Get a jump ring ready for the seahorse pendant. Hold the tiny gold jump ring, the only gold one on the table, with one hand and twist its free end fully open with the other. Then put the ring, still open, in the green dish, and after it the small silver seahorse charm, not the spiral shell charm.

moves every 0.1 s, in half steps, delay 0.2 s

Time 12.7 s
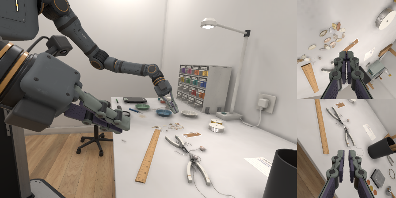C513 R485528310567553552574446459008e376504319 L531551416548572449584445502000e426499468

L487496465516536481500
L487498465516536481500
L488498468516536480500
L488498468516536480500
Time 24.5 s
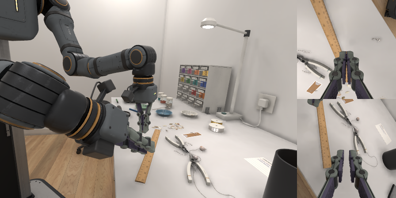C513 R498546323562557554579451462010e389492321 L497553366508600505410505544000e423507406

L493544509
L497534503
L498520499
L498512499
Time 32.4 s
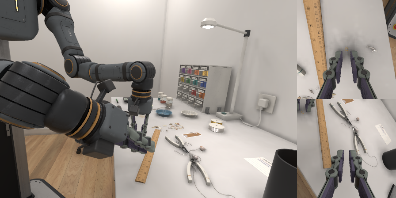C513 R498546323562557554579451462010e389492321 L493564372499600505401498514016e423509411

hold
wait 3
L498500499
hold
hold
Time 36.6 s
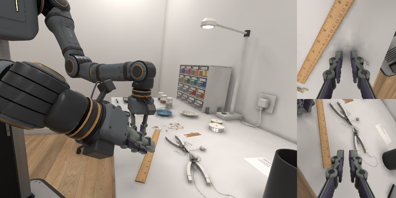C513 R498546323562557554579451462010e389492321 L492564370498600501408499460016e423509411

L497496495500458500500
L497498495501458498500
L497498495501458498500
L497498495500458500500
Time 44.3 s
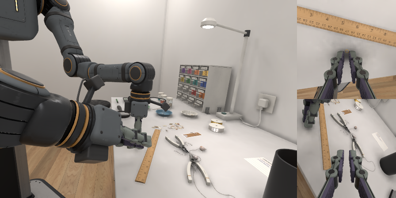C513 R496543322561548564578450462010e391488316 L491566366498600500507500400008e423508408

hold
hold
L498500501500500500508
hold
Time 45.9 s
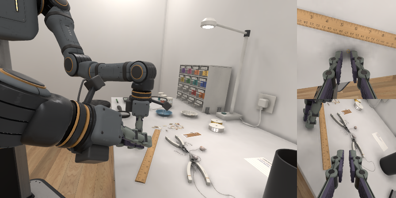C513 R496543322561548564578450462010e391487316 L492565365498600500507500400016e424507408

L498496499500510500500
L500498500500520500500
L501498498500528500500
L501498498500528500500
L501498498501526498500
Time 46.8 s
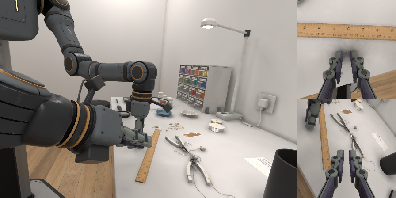C513 R496543322561548564578450462010e391487316 L493565365498600501485501401016e424506407

L498506501
hold
L498508501
hold
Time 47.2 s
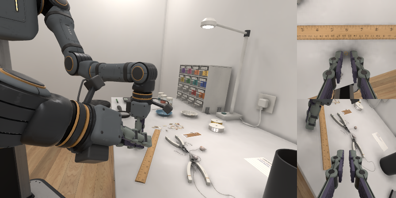C513 R496543322561548564578450462010e391487316 L493565364498600501482500402016e425506407

hold
L498508501500500500492
L498508501500500500492
L498508501500500500492
hold
L497508503499498502494
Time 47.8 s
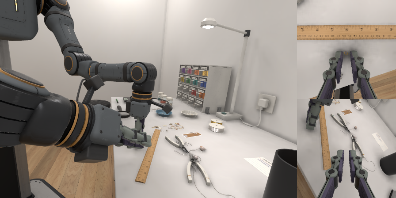C513 R496542322561547564578450462010e391487316 L493565364499600501482500402016e425506407

hold
hold
hold
hold
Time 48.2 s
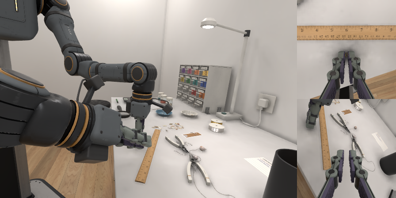C513 R496543322561547564578450462010e391487316 L493566365499600500482500402002e425506407

hold
hold
hold
hold
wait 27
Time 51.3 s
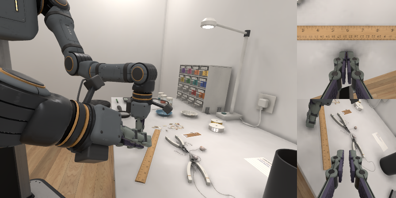C513 R496543322561548564578450462010e391487316 L493566365499600500482500402000e425506407

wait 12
L496504499
L496502499
hold
hold
L496502499500500500500
hold
hold
L498498499
hold
hold
L498498501
hold
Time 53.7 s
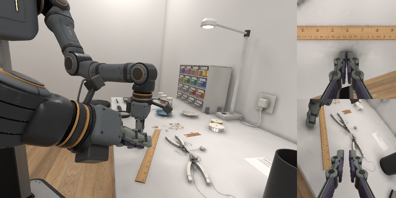C513 R496543322561548564578450462010e391487316 L493566365498600500482500402000e425506407

L498498501500500500505
L498498501
hold
L498498501500500500505
hold
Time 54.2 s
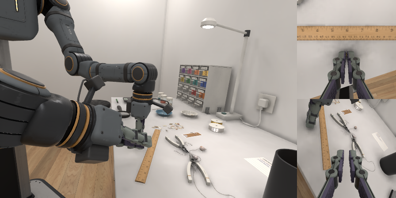C513 R496543322561548564578450462010e391487316 L493566364498600500482500402003e425506407

hold
L498500501
hold
hold
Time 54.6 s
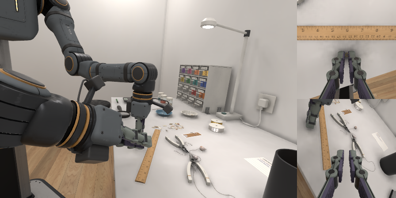C513 R496543322561548564578450462010e391487316 L493566365498600500482500402007e425506407

L498494501500500500509
L496490501
L492490500
L490494499
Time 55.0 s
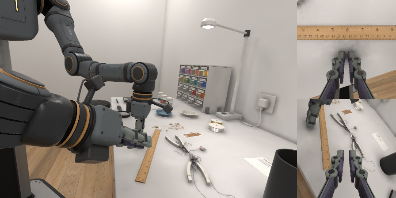C513 R496543322561548564578450462010e391487316 L493565365498600500482500402008e425506407

L490496499
L492496500
L494498500
hold
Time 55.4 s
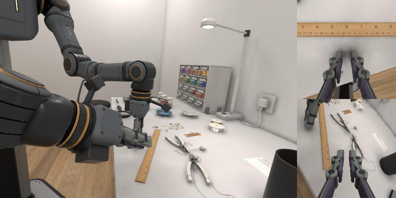C513 R496543322561548564578450462010e391487316 L492564364498600500482500402016e423507407

hold
hold
L498498501500510500500
L497498503500520500500
L497500503500524500500
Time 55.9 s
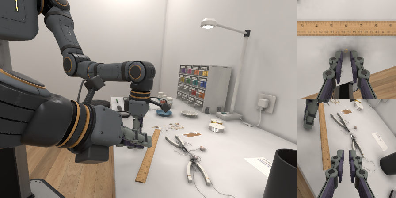C513 R496543322561548564578451462010e391487316 L492565364498600500482500402016e423507407

L499500504500522500500
L499502502500514500500
L498504501
L498506501
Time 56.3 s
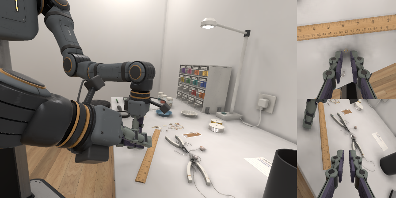C513 R496543322561548564578450462010e391487316 L491565365498600500471500404016e423507408

L498506501
L498506501
L498508501
hold
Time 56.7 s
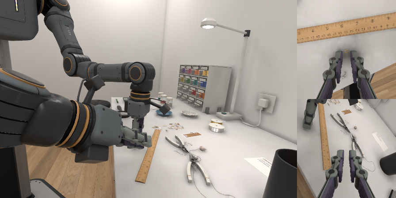C513 R496543322561548564578450462010e391487316 L492565365498600501467500406016e423507408

hold
L498508501500500500492
hold
hold
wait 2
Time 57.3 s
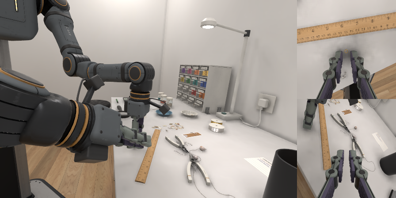C513 R496543322561547564578450462010e391487316 L492565365499600500467500406016e423507408

hold
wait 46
L498506501499500502495
hold
hold
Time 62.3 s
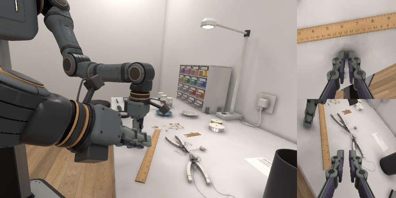C513 R496543322561547564578450462010e391487316 L492566365499600500467500406005e423507408

hold
L496508501502500501500
hold
hold
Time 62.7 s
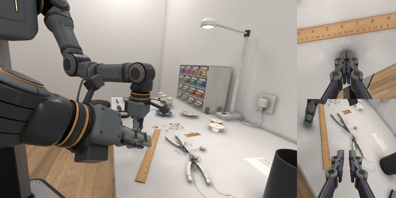C513 R496543322561548564578450462010e391487316 L492566365498600500467500406000e423507408

L498506501
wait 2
L498498501500500500510
L498492501500502500500
L498490501500512500500
L500492500500524500500
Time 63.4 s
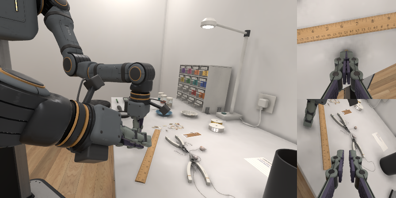C513 R496543322561548564578450462010e391487316 L492566365499600501467500406000e423507407

L499494502500534500500
L502496501500538500500
L501496502500536500500
L502498501500530500500
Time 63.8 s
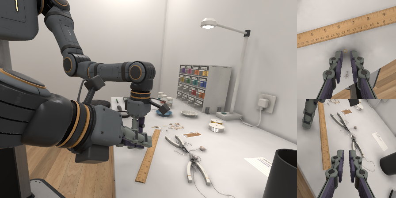C513 R496543322561548564578450462010e391487316 L492565365499600501455500411016e423507407

L501498502500518500500
hold
hold
L498496499
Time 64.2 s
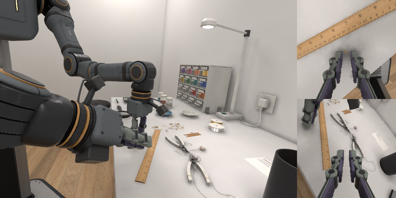C513 R496543322561548564578451462010e391487316 L492565365498600501438500421016e424507407

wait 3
L498502501
L498506501
L498508501
L498506501
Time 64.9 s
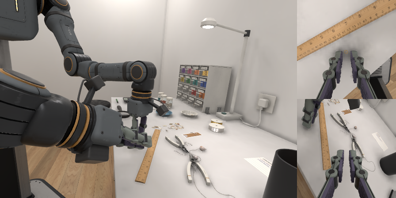C513 R496543322561548564578450462010e391487316 L493565365498600501438500422016e424507407

L498506501
L498508501
hold
hold
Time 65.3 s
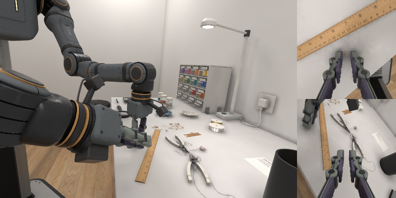C513 R496543322561547564578450462010e391487316 L493565365499600501438500422016e424507407

L498508501500500500492
L498508501500500500492
L498508501500500500492
hold
L498508501501500502489
hold
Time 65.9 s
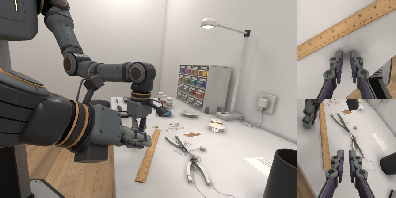C513 R496543322561547564578450462010e391487316 L493566365499600501438500422010e424507408

hold
hold
L498506501500500500500
hold
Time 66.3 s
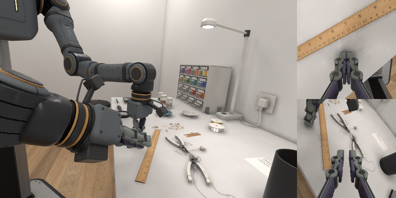C513 R496542322561547564578450462010e391487316 L493566365499600501438500422000e424507407

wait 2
L498498501500500500510
L498492501500498500500
L498490501500490500500
L496490501500482500500
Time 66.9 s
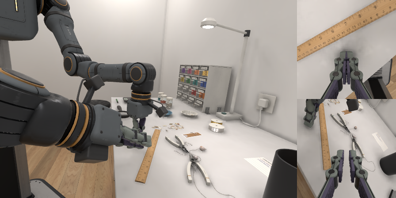C513 R496543322561547564578450462010e391487316 L493566365499600501438500422000e424507407

L493494502500474500500
L493496502500472500500
L496498501500474500500
L496498501500478500500
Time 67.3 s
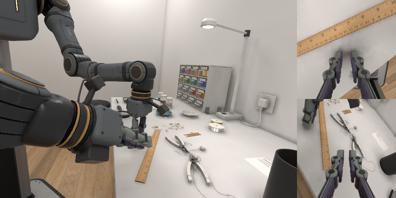C513 R496543322561548564578450462010e391487316 L492565365499600501446500416016e423507408

hold
hold
hold
L499502502
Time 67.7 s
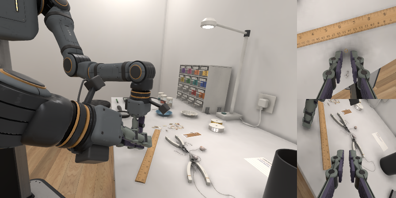C513 R496543322561548564578451462010e391487316 L492565365499600501458500409016e423507408

L499506502
L499508502
L498506499
L498506499
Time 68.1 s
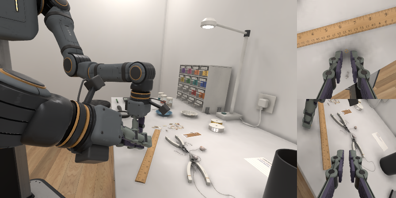C513 R496543322561548564578450462010e391487316 L492565365499600501459500409016e423507408

L498508499
hold
hold
L498508501499500502492
hold
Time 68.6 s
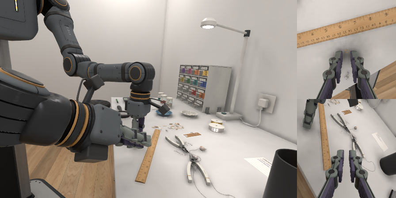C513 R496542322561547564578450462010e391487316 L492565365499600501459500409016e423507408

hold
hold
L496508499500500500500
hold
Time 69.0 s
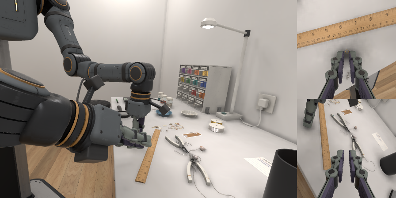C513 R496543322561548564578450462010e391487316 L492566365499600501459500409006e423507408

hold
hold
hold
L498504501
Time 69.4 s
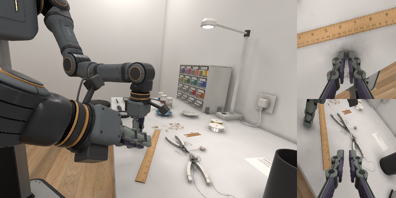C513 R496542322561548563578450462010e391487316 L492566365499600501459500409006e423507408

L498500501
L498496501
L498494501
L498490501
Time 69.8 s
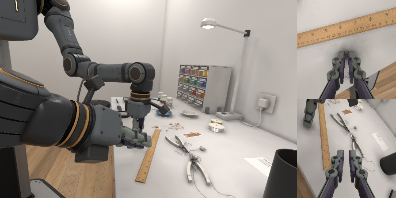C513 R496543322561548564578450462010e391487316 L492566365499600501459500409006e423507408

L496488501
L496490499
L498494499
hold
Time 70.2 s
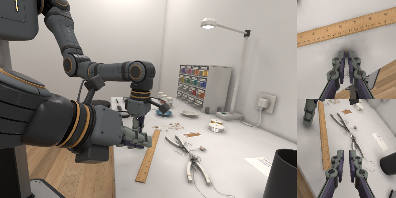C513 R496543322561548564578450462010e391487316 L492564365499600501459500409006e423508408

hold
hold
L498498501500512500509
L498498501499526502500
L499500504498536501500
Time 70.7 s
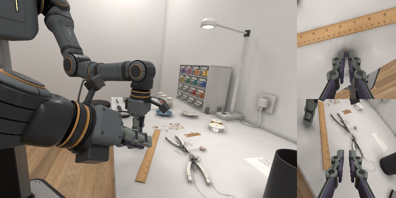C513 R496543322561548564578451462010e391487316 L492564365499600501459500409006e423507408

L499500504498538501500
L499502504498534501500
L499500502498530501500
L500502500500518500500
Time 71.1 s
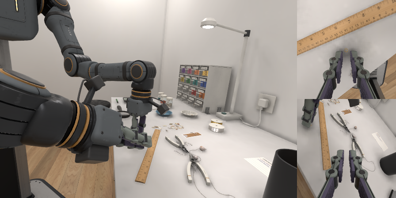C513 R496543322561548564578451462010e391487316 L492564366498600500442499419015e423507408

L498504499500508500500
L498506499
L498506501
L498506501
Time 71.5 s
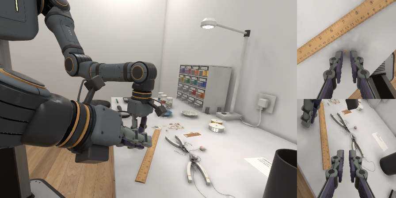C513 R496543322561548564578450462010e391487316 L492565366497600500432498427015e424507408

hold
hold
L498506501500500500485
hold
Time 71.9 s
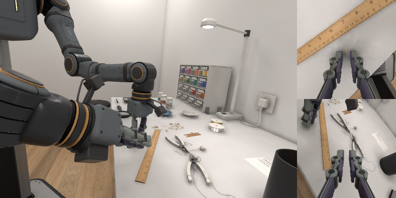C513 R496543322561547564578450462010e391487316 L492565366498600500431498427015e424507408

hold
hold
L496504499
hold
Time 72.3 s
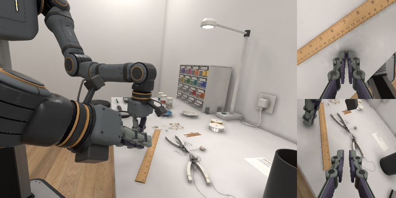C513 R496543322561548564578450462010e391487316 L492566366498600500431498427000e424507409

hold
hold
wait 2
L496498499499500502510
L496492499500498500509
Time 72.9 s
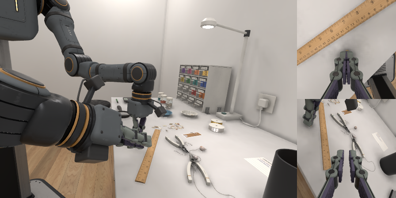C513 R496543322561548564578450462010e391487316 L492566366498600500431498427000e424507409

L496490499504490501500
L496492499506482502500
L496492499506484502500
hold
